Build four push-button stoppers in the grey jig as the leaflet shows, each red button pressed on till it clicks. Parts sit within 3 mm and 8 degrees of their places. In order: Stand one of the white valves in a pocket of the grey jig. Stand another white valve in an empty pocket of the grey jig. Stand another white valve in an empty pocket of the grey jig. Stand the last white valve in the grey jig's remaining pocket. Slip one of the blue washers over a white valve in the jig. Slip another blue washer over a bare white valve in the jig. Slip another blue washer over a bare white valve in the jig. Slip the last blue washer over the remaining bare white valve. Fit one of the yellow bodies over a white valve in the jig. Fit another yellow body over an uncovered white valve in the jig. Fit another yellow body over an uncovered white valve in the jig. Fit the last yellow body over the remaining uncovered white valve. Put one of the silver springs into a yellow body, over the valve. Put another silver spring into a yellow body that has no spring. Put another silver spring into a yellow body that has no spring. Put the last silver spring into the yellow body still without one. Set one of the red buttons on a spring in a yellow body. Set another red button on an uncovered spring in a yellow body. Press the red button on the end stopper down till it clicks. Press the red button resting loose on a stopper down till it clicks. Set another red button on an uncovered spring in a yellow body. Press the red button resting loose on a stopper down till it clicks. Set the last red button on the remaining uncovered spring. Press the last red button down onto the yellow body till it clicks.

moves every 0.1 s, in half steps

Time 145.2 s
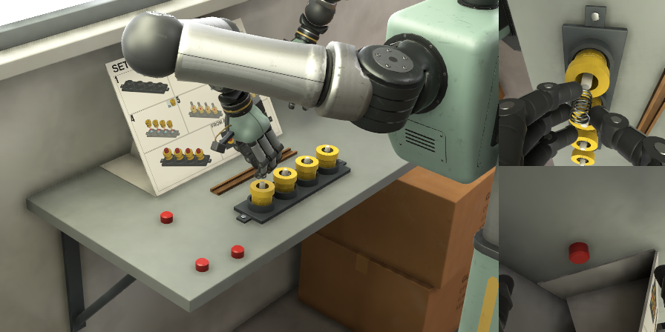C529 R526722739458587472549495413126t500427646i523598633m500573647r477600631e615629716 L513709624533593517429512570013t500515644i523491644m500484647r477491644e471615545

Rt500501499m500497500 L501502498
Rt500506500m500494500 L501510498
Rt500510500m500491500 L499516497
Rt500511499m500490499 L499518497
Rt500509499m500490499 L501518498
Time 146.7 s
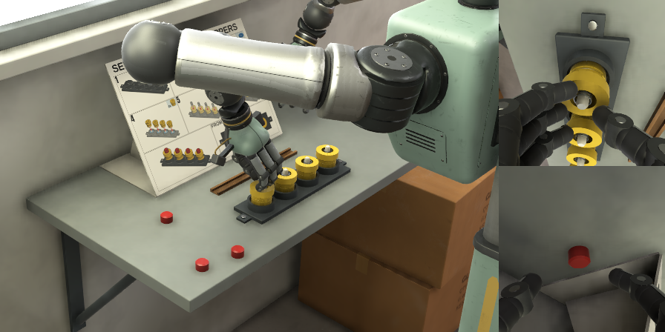C529 R524726738459587472549495413057t500456645i523602629m500530647r477603629e612632715 L513716624532593517429512570024t500520644i523485645m500478647r477485645e470619546

R481538489t500509500m500496500 L497476489499500502500t500505500i500493501m500497500r500493501
R490520494t500510500m500495500 L495470469496498507500t500506500i500492501m500495500r500492501
R497510494t500511500m500491500 L488476437492498514500i500492501m500496500
R499504495t500512500m500489500 L483486414487500518500
Rt500512500m500488500 L477494404485500519500e508478458
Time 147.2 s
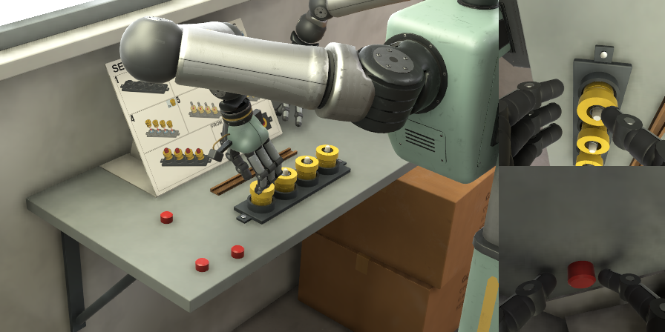C529 R520732736458587472549495413034t500469645i523602629m500521647r477603629e608636713 L510711612524596511428510568036t500527644i523475646m500474646r477475646e471615538

R502500497t500513500m500495500 L475500403485500519500
R503500495t500513500m500495500 L475500403485500522500
Rt500502499i500499501m500495498r500499501 L478510409486500520500
R505500496t500503498i500495504m500486495r500496503 L482526423487500515500
R505488496500498500500t500505497i500494505m500482492r500494505 L487536442489500512500
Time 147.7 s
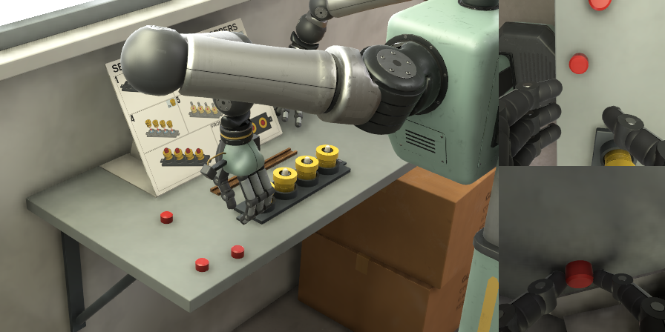C529 R520732736458587472549496413021t500477646i523601630m500516647r477601630e609636714 L503714587507600499426506567036t500528644i523474647m500474646r477474646e473614525

R506466497t500504498i500494505m500490496r500494505 L494536471
R522448485500496500500t500504498i500494505m500494498r500494505 L501526491e497508510
R549446466500492500500i500494505m500495498r500494505e561458519 L502510497
R572456451500490500500i500493505r500493505e579456515
R583470444498488499500m500493498r500493504e583468513
